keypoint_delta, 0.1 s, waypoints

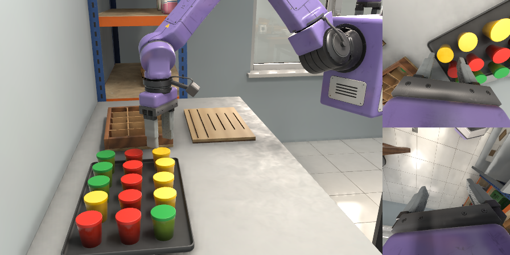R 709 124 1521, 0 100 0, -85 0 -53, 94. L -79 333 831, 0 100 0, -50 0 -87, 56. Base. Camera 425, 0 35 94, 100 1 0

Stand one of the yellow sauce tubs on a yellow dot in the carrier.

R501500500 L501524503499500499499501499 B500500500
